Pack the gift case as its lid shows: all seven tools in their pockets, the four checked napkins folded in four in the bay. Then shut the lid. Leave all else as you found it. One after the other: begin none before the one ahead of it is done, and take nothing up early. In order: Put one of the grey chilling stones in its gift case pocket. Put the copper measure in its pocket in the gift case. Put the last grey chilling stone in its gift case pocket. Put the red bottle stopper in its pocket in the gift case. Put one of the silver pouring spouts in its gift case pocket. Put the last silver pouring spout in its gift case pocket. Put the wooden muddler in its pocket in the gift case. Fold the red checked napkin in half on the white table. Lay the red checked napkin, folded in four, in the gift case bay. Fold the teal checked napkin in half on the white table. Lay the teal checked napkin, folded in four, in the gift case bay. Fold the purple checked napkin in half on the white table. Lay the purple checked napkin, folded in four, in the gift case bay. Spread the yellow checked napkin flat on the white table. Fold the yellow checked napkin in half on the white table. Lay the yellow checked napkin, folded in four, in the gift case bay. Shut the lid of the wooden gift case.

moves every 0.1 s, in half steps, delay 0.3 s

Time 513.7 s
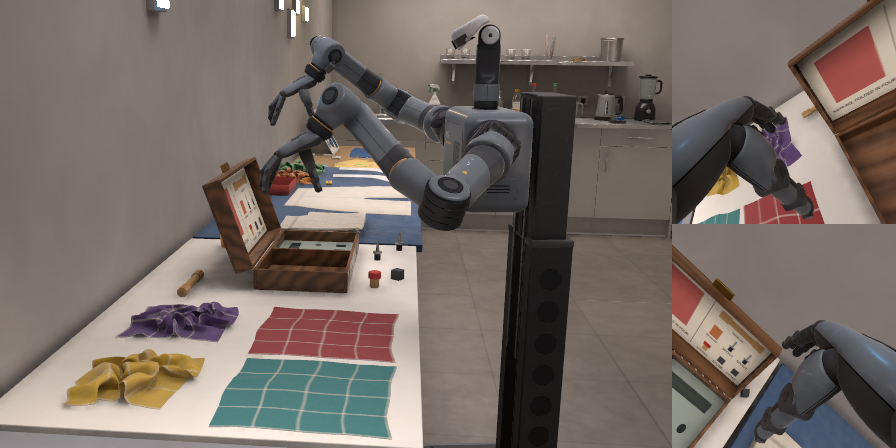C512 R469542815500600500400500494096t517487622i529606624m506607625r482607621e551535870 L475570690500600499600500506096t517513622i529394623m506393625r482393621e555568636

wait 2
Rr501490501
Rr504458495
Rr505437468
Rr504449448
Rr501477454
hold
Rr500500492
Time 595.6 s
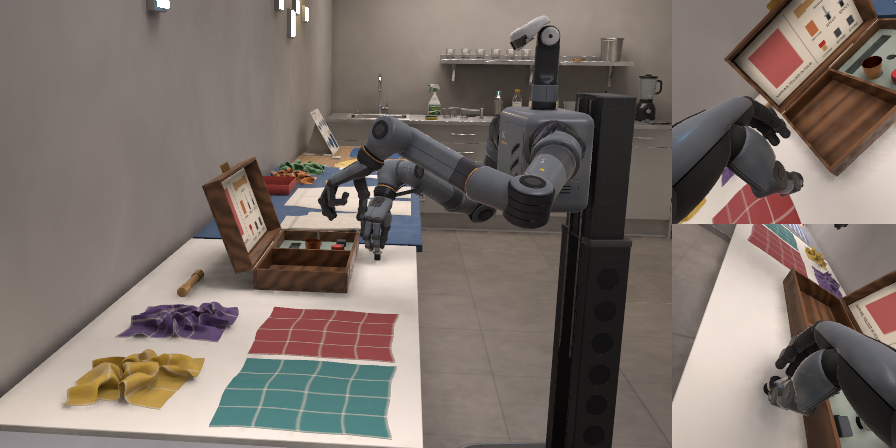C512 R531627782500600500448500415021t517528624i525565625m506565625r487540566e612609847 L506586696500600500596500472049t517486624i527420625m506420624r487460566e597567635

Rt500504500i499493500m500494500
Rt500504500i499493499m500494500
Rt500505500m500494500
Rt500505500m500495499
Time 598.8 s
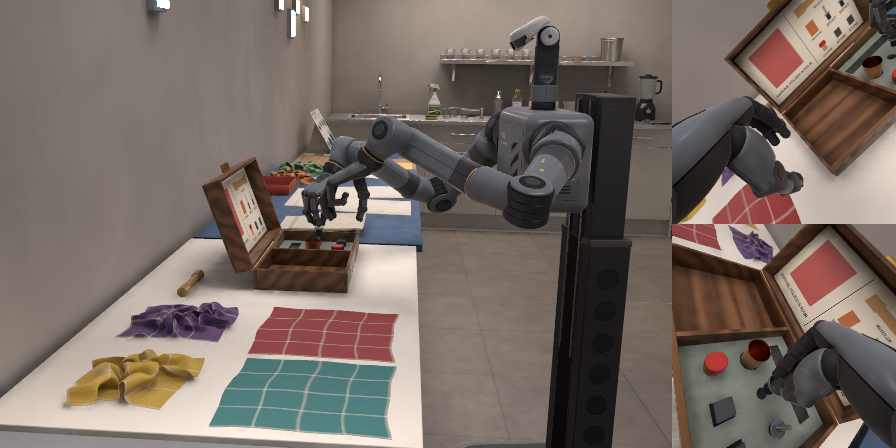C512 R488612786501600499419500442000t517537623i524551624m506553625r487541559e580599837 L505586696500600500596500472049t517486624i527420625m506420624r487460566e597567635

R500502500
hold
hold
R500506500
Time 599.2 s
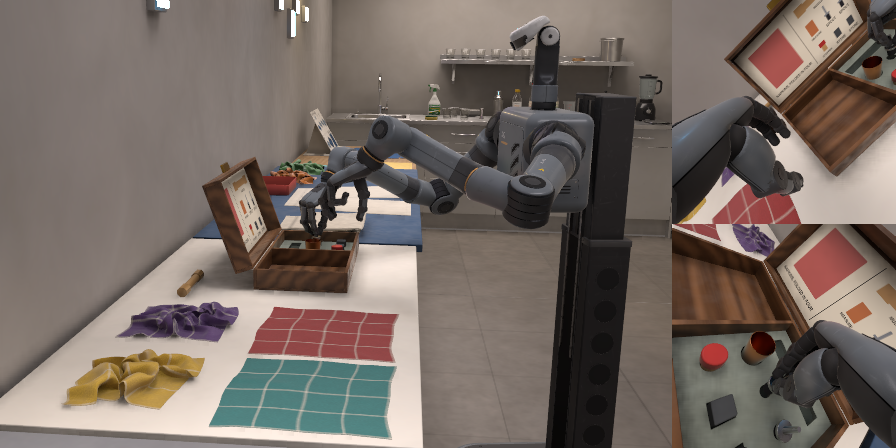C512 R487618786500600499419500442000t517537623i524551624m506553625r487541559e581601836 L506586696500600500596500472049t517486624i527420625m506420624r487460566e597567635

R500512502
R500514502
R500512502
R500508502
hold
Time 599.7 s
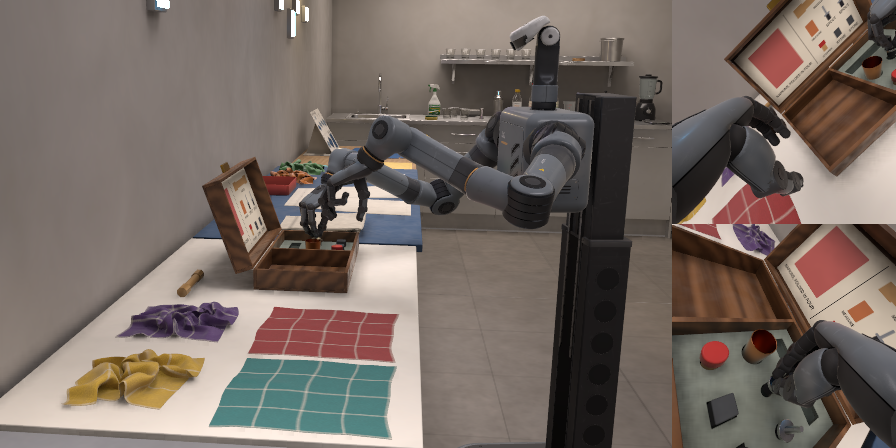C512 R487619786500600499419500442000t517537623i524551624m506553625r487541559e582601837 L506586696500600500596500472049t517486624i527420625m506420624r487460566e597567635

Rt499505498r500501499
hold
hold
R500502500
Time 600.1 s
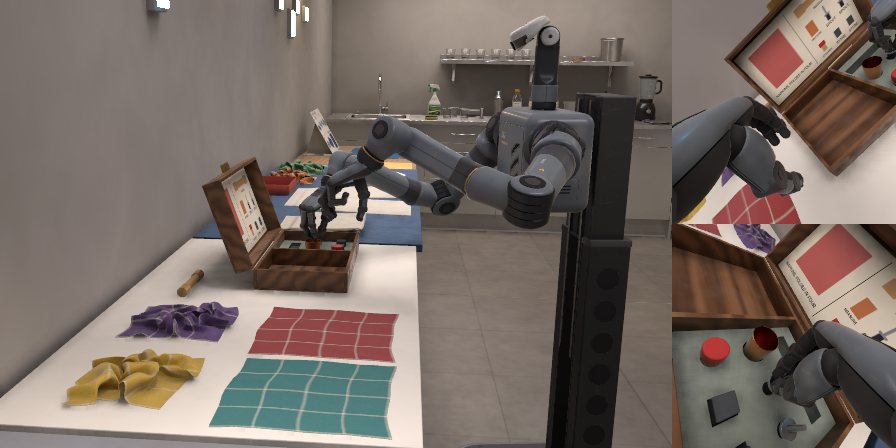C512 R487621786500600499419500442000t517537623i524551624m506553625r487542558e582601837 L506586696500600500596500472049t517486624i527420625m506420624r487460566e597567635

R500506500
R500508500
R500508500
R502510500
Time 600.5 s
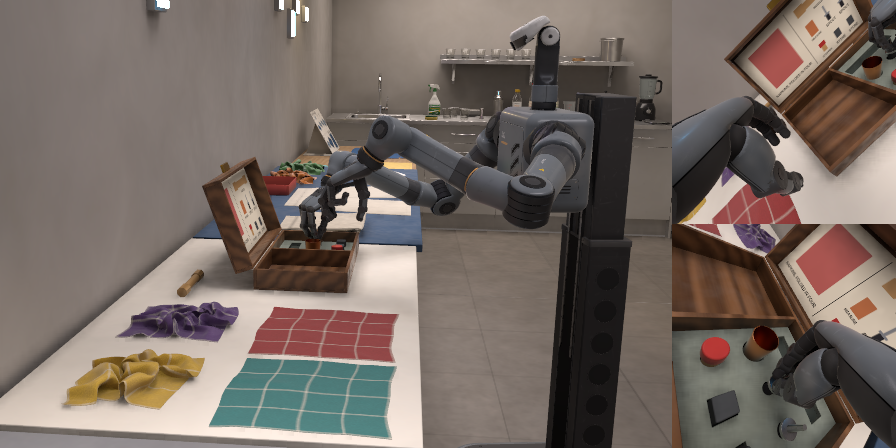C512 R487621787500600499419500442000t516537623i524551624m506553625r487542558e582601836 L506586696500600500596500472049t517486624i527420625m506420624r487460566e597567635

R502512500
hold
hold
hold
